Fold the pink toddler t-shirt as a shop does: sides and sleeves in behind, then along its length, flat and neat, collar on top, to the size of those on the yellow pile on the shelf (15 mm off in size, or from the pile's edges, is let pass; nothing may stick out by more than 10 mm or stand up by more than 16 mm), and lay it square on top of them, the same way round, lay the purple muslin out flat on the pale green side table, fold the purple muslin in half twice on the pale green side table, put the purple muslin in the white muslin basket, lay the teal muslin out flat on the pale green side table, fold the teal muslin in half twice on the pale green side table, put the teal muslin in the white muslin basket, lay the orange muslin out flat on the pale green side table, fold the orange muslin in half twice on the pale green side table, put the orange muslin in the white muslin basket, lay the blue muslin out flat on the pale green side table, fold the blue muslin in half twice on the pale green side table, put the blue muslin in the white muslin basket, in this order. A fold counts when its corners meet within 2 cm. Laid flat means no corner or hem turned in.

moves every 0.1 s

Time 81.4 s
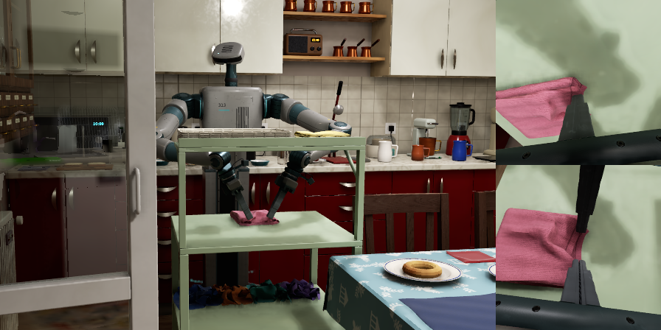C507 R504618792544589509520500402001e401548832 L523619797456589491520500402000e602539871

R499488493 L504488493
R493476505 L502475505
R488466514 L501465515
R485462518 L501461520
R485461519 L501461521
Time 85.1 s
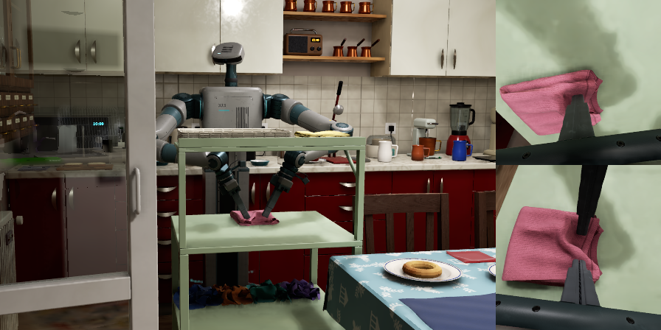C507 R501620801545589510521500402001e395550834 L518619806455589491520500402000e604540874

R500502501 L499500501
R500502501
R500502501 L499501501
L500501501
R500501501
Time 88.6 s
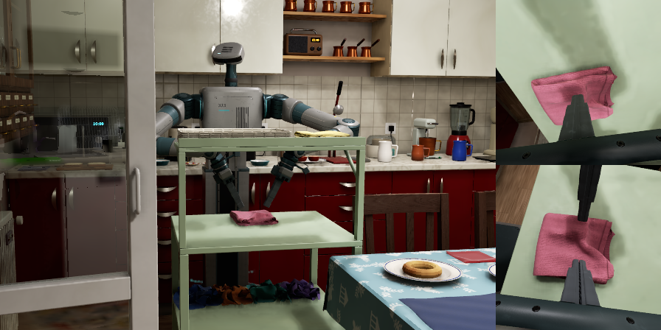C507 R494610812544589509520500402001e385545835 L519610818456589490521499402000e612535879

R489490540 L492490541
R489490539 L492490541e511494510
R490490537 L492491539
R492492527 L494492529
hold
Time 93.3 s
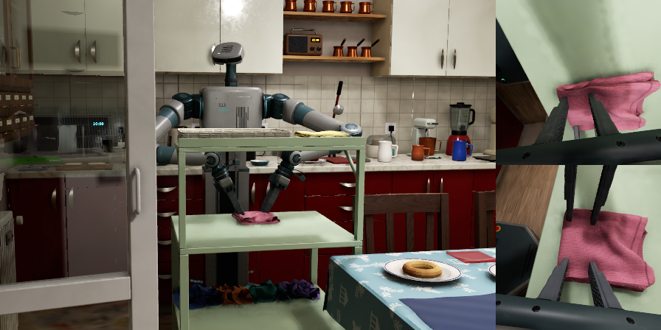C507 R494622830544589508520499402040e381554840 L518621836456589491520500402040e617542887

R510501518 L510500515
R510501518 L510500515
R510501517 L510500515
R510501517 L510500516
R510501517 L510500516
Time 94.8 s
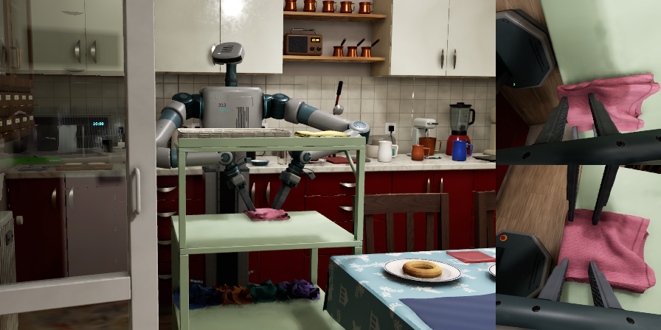C507 R506622848544589509520500402040e391560840 L530621854455589491520500402040e629540904

R510501518 L510500515
R510501517 L510500516
R510501517 L510500516
R508501515 L508500513
L505500509
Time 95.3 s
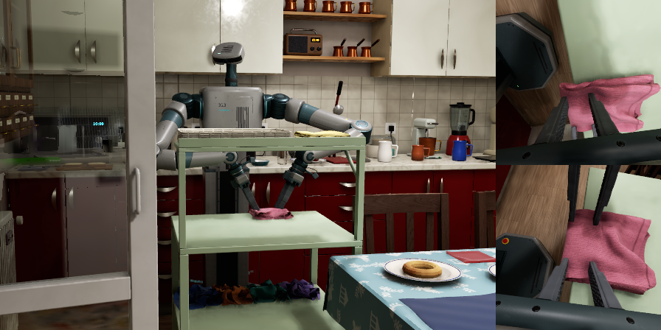C507 R510622854544589509520500402040e396563840 L534622859455589491520500402040e632539910

R502501506
hold
hold
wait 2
R498485501 L500485501
R495471499501499499500 L502472501
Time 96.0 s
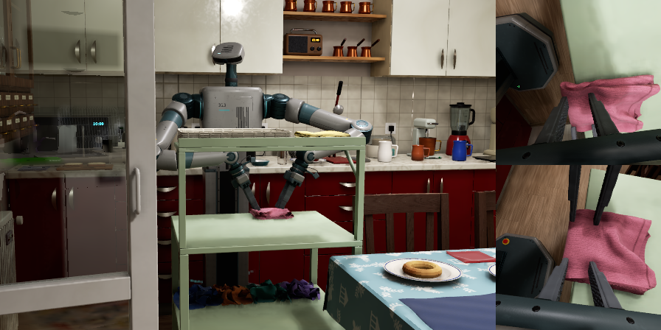C507 R511621855544589509520500402040e397564840 L535621860455589491520500402040e633539911

R487464493500497499500 L507467501
R479466488498494498500 L510472501
R473470484497493498500 L513478500
R471472482496492497500 L514481499
R471473481496492497500 L515482499
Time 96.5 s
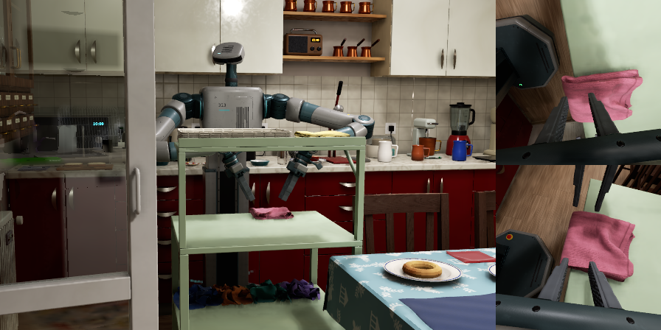C507 R503609850546588510527497404040e388554838 L539610860456589491520500402040e636532915

R471473480496492497500 L515482500
R470473481496492497500 L515482500
R470473480496492497500 L515482500
R470473481496492497500e470472505 L515482500
R472474481497492498500e473475505 L514483500
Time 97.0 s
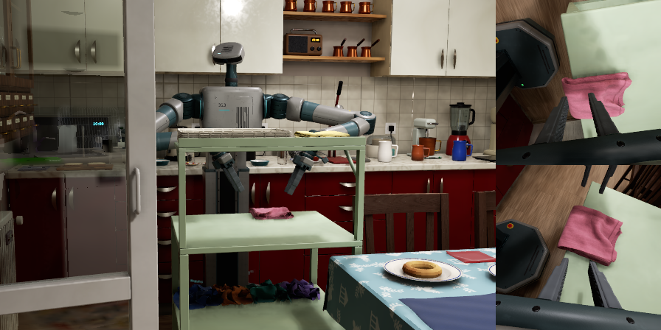C507 R492598842548587510537490408040e374545840 L546603859456589491520500402040e639528920

R479481487498494498500e479482505 L510487499
L505493500
hold
hold
hold
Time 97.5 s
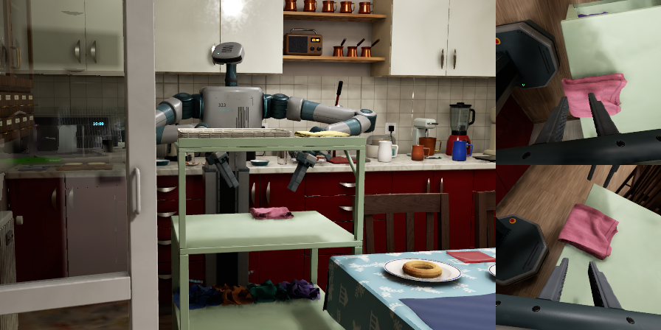C507 R487593838549586511542488410040e369540841 L548600859456589491520500402040e640526922

hold
hold
hold
L499500501
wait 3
L496499501500500501500
L491499501500499502500
L485499501500499505500e498502495
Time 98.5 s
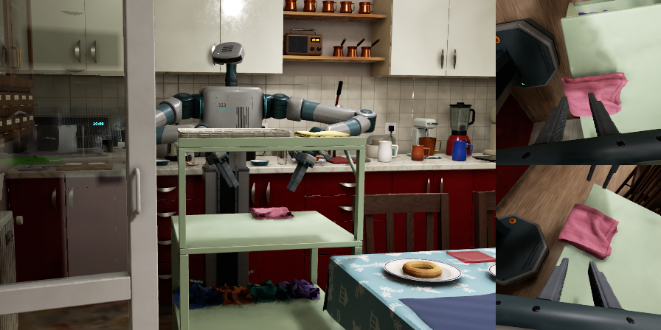C507 R487593839549586511542488410040e369540841 L547601859454589491520500402040e640526921

L478499502500499507500e497503493
L471498502500499510500e497505493
L464497503500499513500
L457496503500498515500
L452494503500497518500
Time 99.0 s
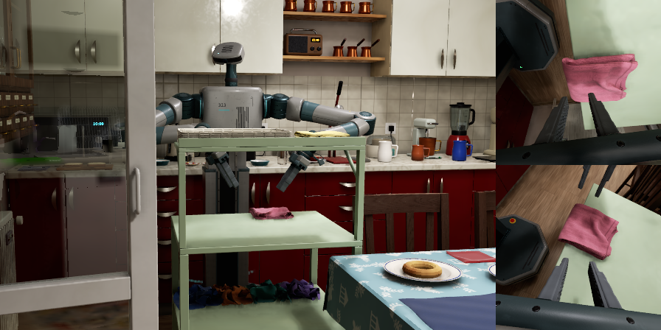C507 R487593839549586511542488410040e369540841 L534600860441580490522504403040e639529919

L448491504500496520500e492518491
L444488504501495522500e492520491
L442484504501494524500e492520491
L441480504502493526500e490525492
L441476503503492528500e489527492
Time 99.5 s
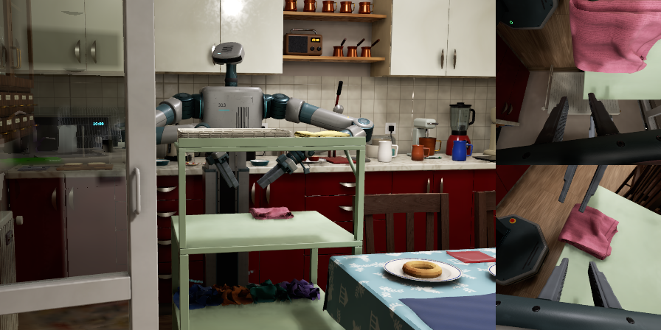C507 R486593838549586511542488410040e369540841 L512595861420559486526514404040e636537915

L443471503504490530500e488529494
L446468501505488531500e487531495
L451465499506486531500e486534497
L456464495507484532500e484536497
L463463492509482532500e483538499
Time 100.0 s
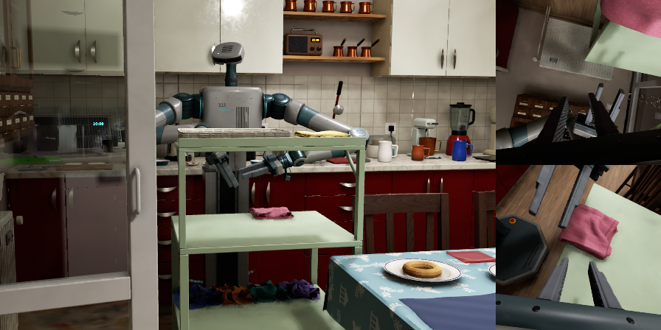C507 R486593839549586511542488410040e369540841 L491582860406522474532534412040e630548913

L471464490510481532500e481539501
L479466487512479532500
L487469486513478532500
L496474484514476531500e477542507
L505482482515475529500e477540508
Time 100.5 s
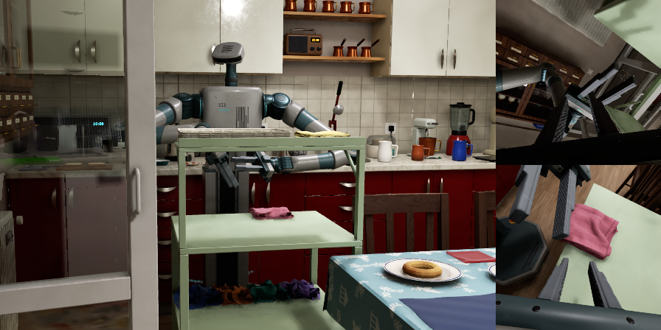C507 R486593839549586511542488410040e369540841 L485570854415489448535563431040e623564914

L512490482516474528500e477538509
L518498483517474526500e476538512
L524506485518473525500e475538514
L528514489519473523500e475536515
L531521493519473521500e475535517
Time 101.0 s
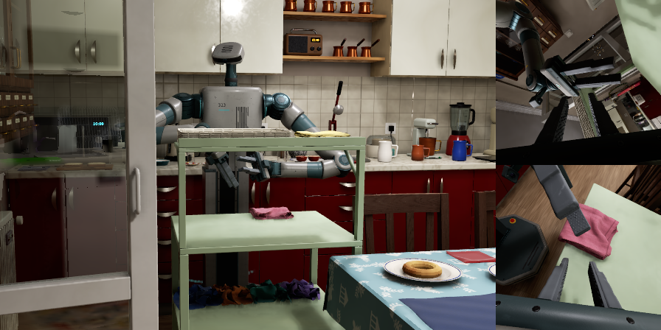C507 R486593839549586511542488410040e369540841 L493571847446481418527588462040e613579919

L532527498520474519500e475533518
L533532502520474517500e475531518
L533536507520475515500e475529518
L532538512519476513500e475526518
L530539517519477511500e476524518
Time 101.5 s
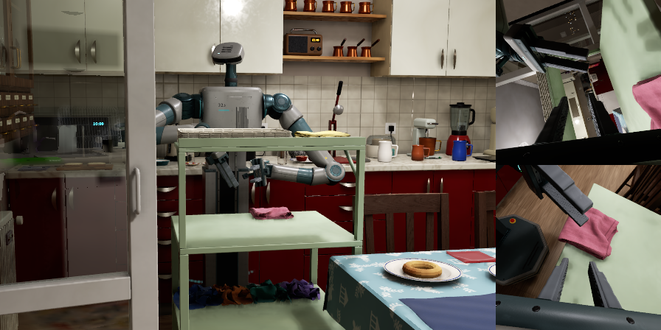C507 R486593839549586511542488410040e369540841 L506584849480498402514599495040e604591927

L528538521518478509500e477522518
L525537524517480508500e478520517
L522535525516482507500e480518516
L520532525515484506500e482515515
L517528525514485504500e483514513
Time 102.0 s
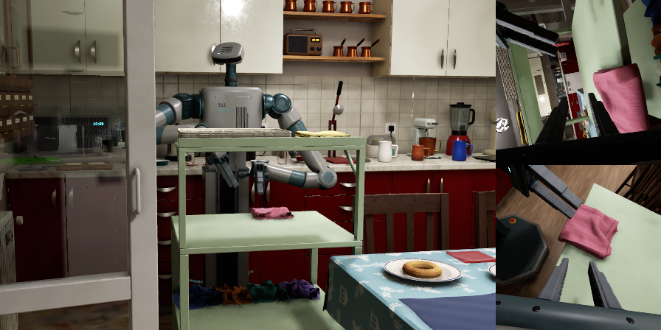C507 R486593839549586511542488410040e369540841 L516599858504520402501598520040e596598934

L515524524512487503500e485511512
L512520522510489502500e487509510
L509516519508492502500e490507508
L507512515506494502500
L505508510505495501500
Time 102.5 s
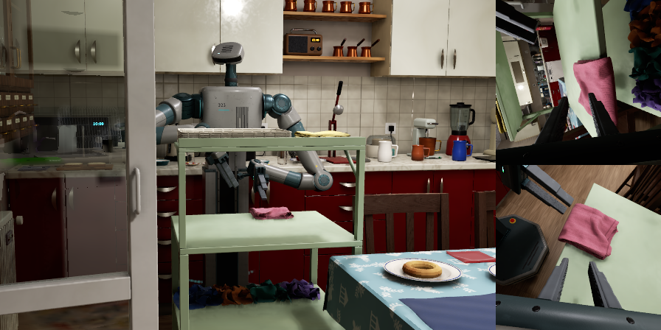C507 R486593838549586511542488410040e369540841 L520606866516533407494595532040e592602939

L503504506
hold
hold
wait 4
L501500501
hold
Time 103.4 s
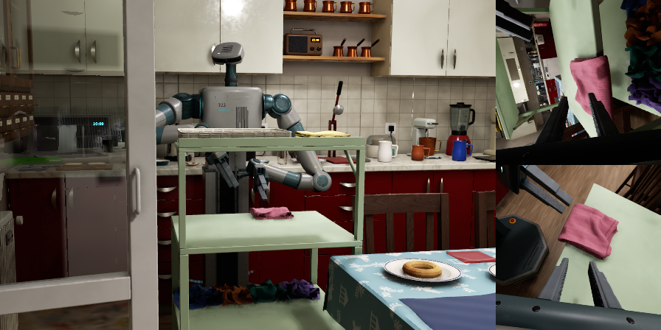C507 R486593838549586511542488410040e369540841 L521607867518535408494594534040e590603939

hold
hold
L500500501500500500518
L500507500e502500509
L500516500e502501518
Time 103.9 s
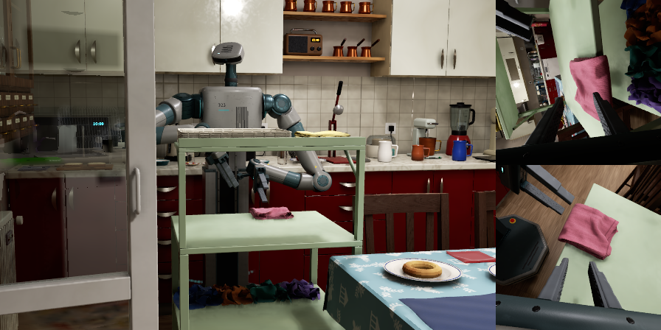C507 R486593838549586511542488410040e369540841 L521608867518535408494594534058e591603940

L501523500499500500500e503500519
L501525501e504500514
L501525500
L501525499
L502521493
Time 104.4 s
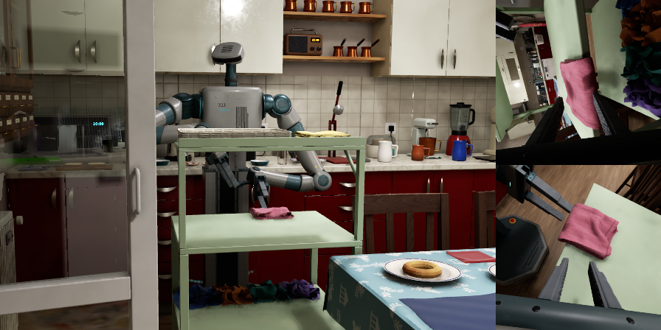C507 R486593838549586511542488410040e369540841 L521618866518534407494594533058e591603946

L503515487
L504511482
L504509481
L503506486
hold
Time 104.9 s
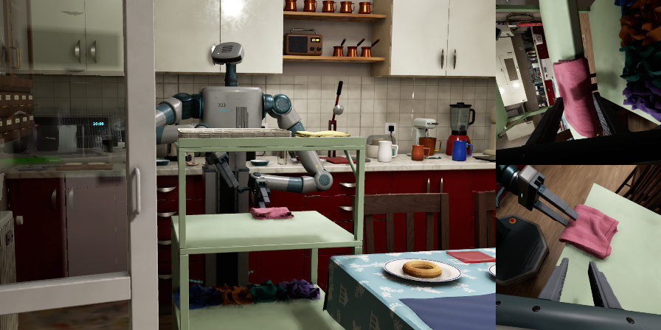C507 R486593838549586511542488410040e369540841 L522623860518534408494594533058e592602943

hold
hold
hold
L500499501500501500492
hold
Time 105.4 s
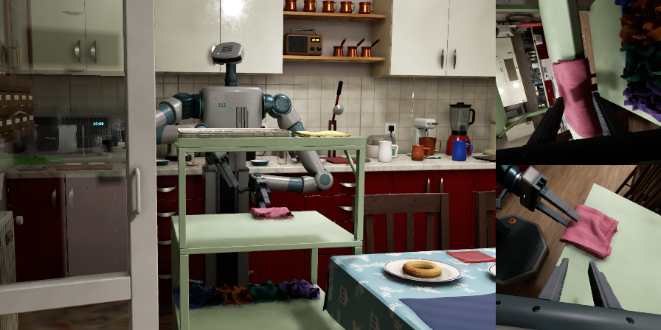C507 R486593838549586511542488410040e369540841 L522623859517534408494594533050e592602943

hold
L500499501500500500492
hold
L500499501500500500492
hold
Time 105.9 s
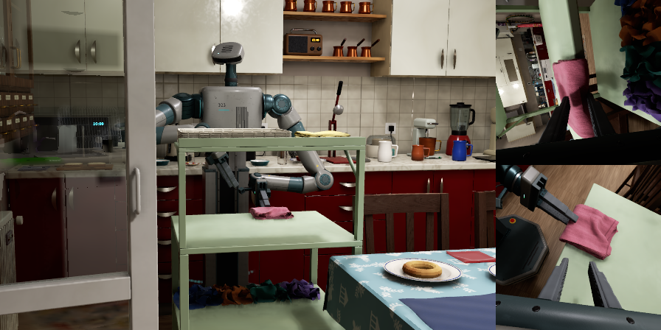C507 R486593838549586511542488410040e369540841 L522623859517534408494594533034e593602943

L500500501500500500492
hold
L500499500500500500492
L500499500
L500499500500500500492
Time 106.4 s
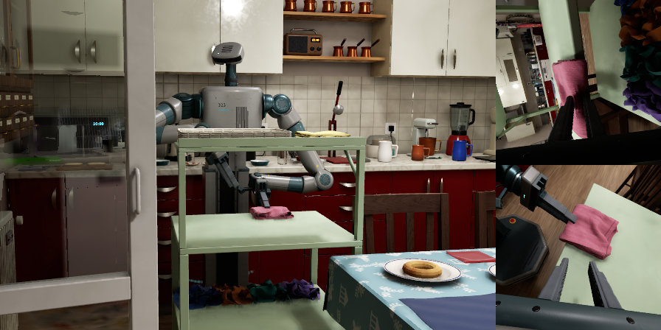C507 R486593838549586511542488410040e369540841 L522623859517534408494594534012e593602943

hold
L500499501500500500495
Le501499496
hold
L501499500499500500496
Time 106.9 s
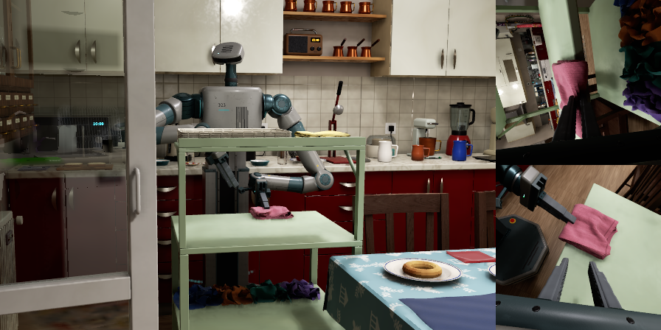C507 R486593839549586511542488410040e369540841 L522623859517535408494594534008e593602942

hold
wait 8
L500500499
R500497501
R500494501e501495499 Le499495499
R500490501e501490499 Le500491500
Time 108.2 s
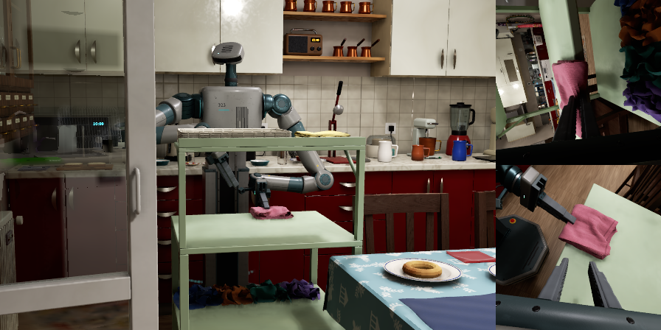C507 R486593839549586511542488410040e369540841 L522623859517534407494594533008e593601942

R500486500e501486500 Le499486501
R500484500e501484500 Le499484501
R500481501e501482500 Le499481501
R500478501e501479500 Le498479501
R500475501e501476500 Le498477502
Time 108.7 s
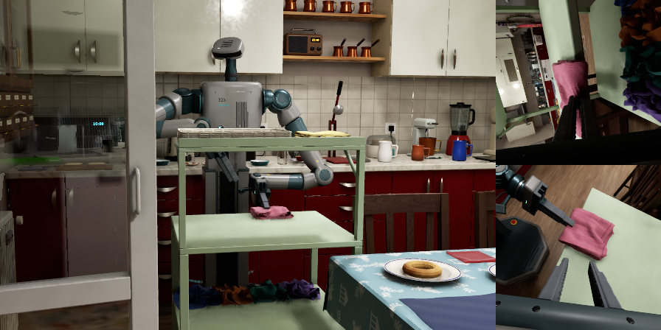C507 R486586838549586511542488410040e369533841 L522623859517534407494594533008e592595943

R500473501e501474499 Le497476502
R500472501e501473499 L501500500e496475501
R500471501e501473499 Le496475501
R500470501e501472499 Le495475501
R500470501e501472499 Le495475501
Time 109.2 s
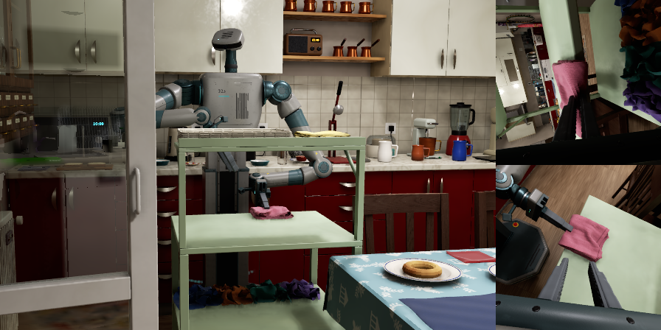C507 R486575838549586511542488410040e369522841 L522623859517534407494594533008e591585944

R500470501e501472499 Le494475500
R500471501e501472499 Le493476500
R500472501e501473500 Le493476499
R500474501e501474500 Le492476499
R501476501e501476500 Le492478499
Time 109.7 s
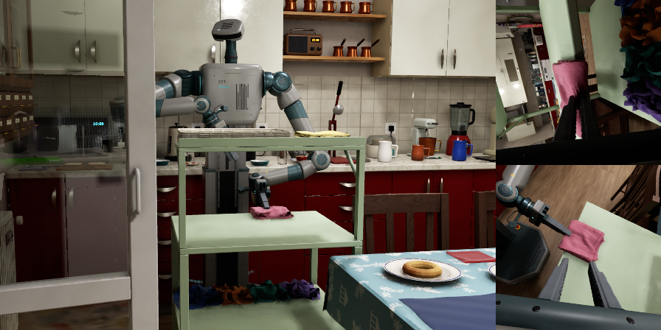C507 R486564838549586511542488410040e369511841 L522623859517534407494594533008e588576945

R501479501e501479500 Le493480499
R500482501e501482500 Le494484499
R500485501e501485500 L501499499e495487499
R500488501e501489500 Le496491499
R500491501
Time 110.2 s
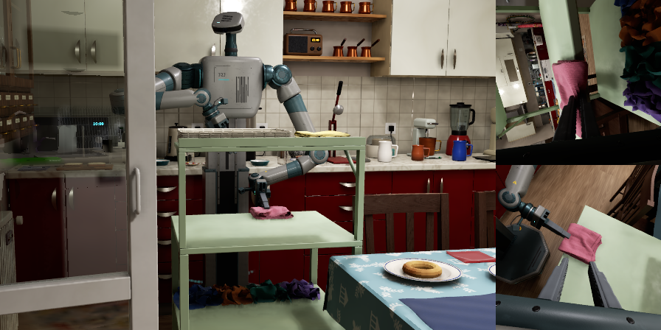C507 R486557838549586511542488410040e369503841 L522623859517534407494594533008e586569945

hold
hold
hold
hold
L501488497505499501500
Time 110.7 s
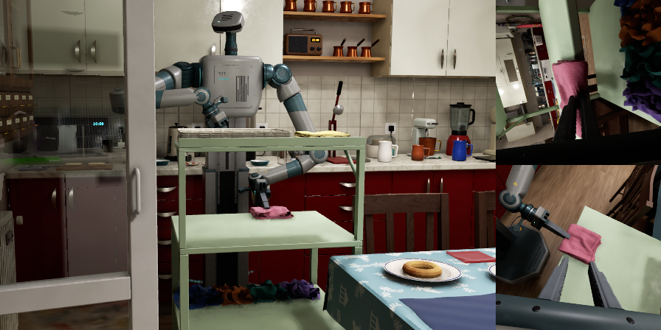C507 R486556838549586511542488410040e369503841 L522623859517534407494594534008e586569945

L502477495509499502500
L503467493513498503500e515489488
L503465494515499503497e515489484
L502464494515499503497e512490482
L502464493515499503497e509492479
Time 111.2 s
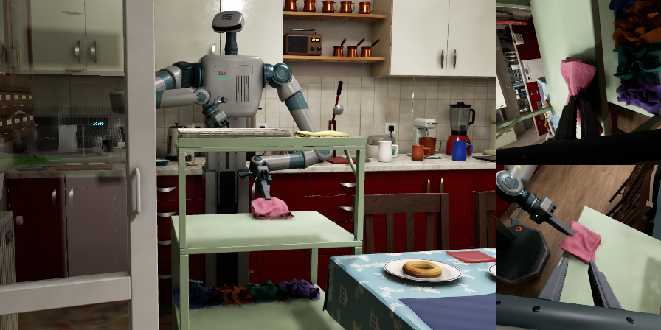C507 R486556838549586511542488410040e369502841 L523611856517551416490586550007e591565941

L504464488517499503500e508491473
L506464483518499504500e507488465
L507463479519500504500
L506463478520500504497
L506462478520500504500
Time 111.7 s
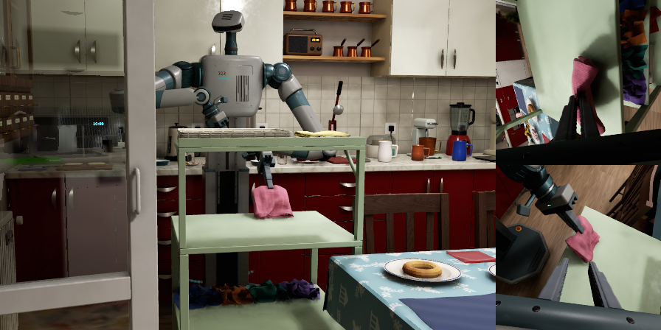C507 R486556838549586511542488410040e369502841 L526597849514572432485569570007e594560928

L506463478520500504500
L507465477520500505500
L508469477521500505500
L509471476521500504500
L509473476521500504500e497474452
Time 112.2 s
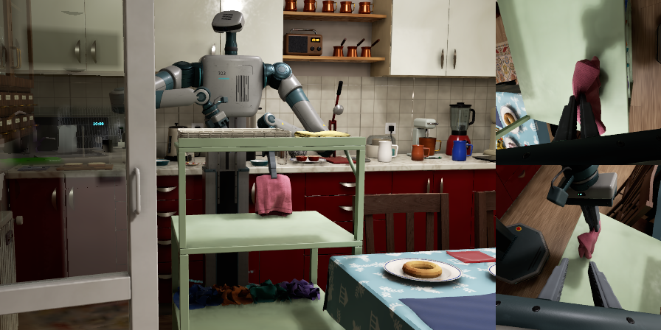C507 R486556838549586511542488410040e369502841 L529584839510589455481546587007e593553909

L509473476520500504500e503466451
L510472478519500505497e510456451
L512469483516499504500e517450456
L515467489512497504500e523447464
L516466493509496503500e525446471
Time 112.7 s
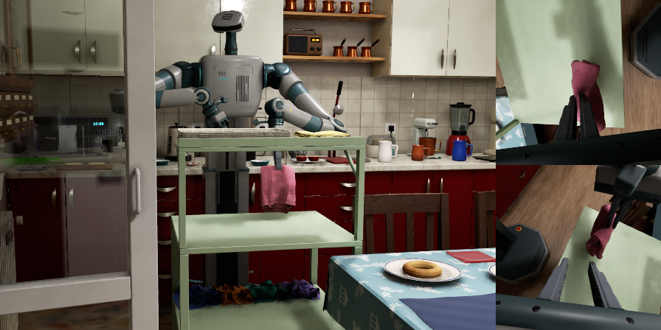C507 R486556838549586511542488410040e369502841 L533573831505597477478524595006e597536890

L517465496508495503500e526445476
L517465496507495503500e525445480
L517465496507494503500e523445483
L514469497505489503500e520452488
L511472498503484503500e515460491
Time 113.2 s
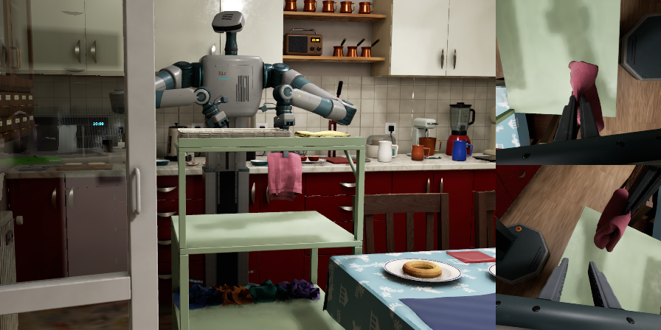C507 R486556838549586511542488410040e369502841 L540560829503599486468515594006e607515883

L508476501501479504500e512467494
L507477501500478504500e511470496
L506477501500477504500e510470496
L507477501500477503500e510470497
L507477501500477503500e507475497
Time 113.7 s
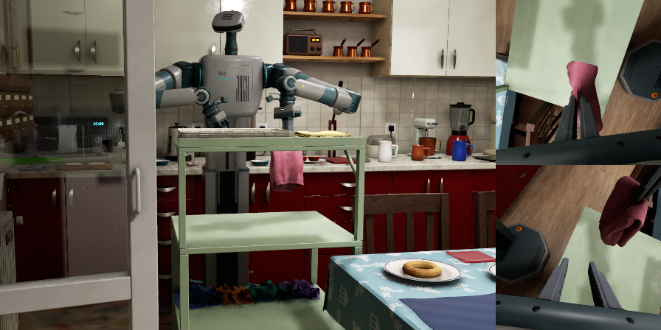C507 R486556838549586511542488410040e369502841 L543551829503599486440512579006e612502881

L506478501499477503500e506478498
L506477501499477503500e507476499
L506477501500477503500e506478499
L507477501500477503500
L506478501500477503500
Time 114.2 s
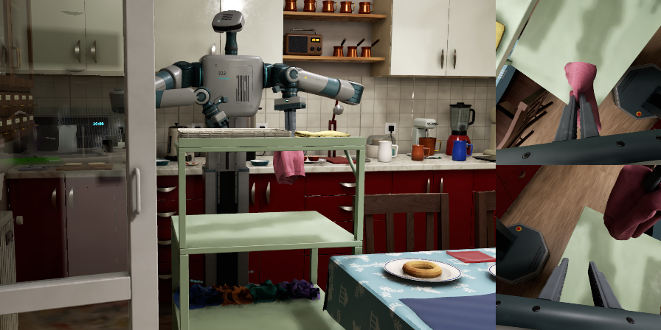C507 R486556838549586511542488410040e369502841 L545542829503599487418510556006e615493880

L506478501499477503500e504484500
L506477501499476503500e505479500
L507477501499476503500e506477501
L506478501500478503500
L505484501500484503500
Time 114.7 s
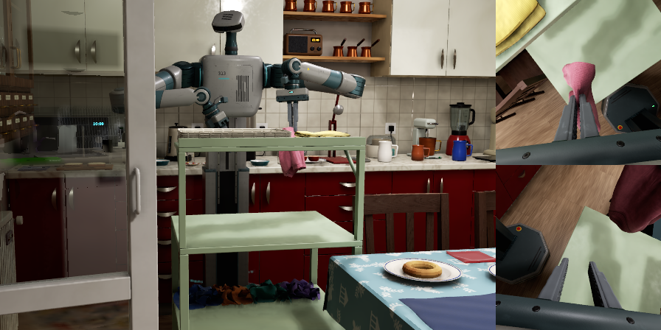C507 R486556838549586511542488410040e369502841 L548534828503599486404507527006e617485881

hold
hold
hold
hold
hold
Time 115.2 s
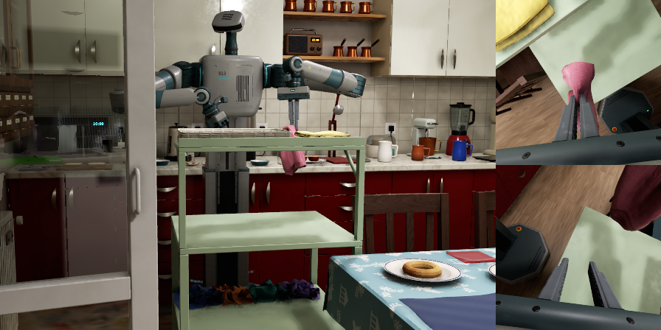C507 R486556838549586511542488410040e369502841 L549532828502599487403505522006e617484881

hold
L499499502
hold
hold
hold
L501492501499493501500e500489499
